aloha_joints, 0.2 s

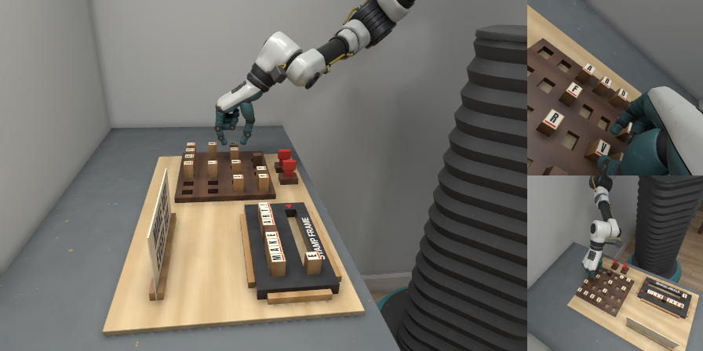R joints -12 46 90 14 -54 58, 374 -560 77, 0 0 -100, 71 -70 0, 16, tips 15 25 124, 15 69 126, 7 43 74, -10 40 66, -22 39 59. Torso joints 448. Base. Camera 968 -14 387, -71 -54 -45, -62 79 3
[-0.212, 0.797, 1.567, 0.241, -0.938, 1.017, 0.17, 0.015, 0.025, 0.124, 0.015, 0.069, 0.126, 0.007, 0.043, 0.074, -0.010, 0.040, 0.066, -0.022, 0.039, 0.059, 0.448, 0.000, 0.000, 0.000]

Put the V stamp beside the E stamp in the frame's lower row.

[-0.213, 0.796, 1.563, 0.238, -0.934, 1.017, 0.16, 0.015, 0.026, 0.124, 0.015, 0.069, 0.125, 0.007, 0.044, 0.074, -0.010, 0.040, 0.066, -0.021, 0.039, 0.059, 0.448, 0.000, 0.000, 0.000]
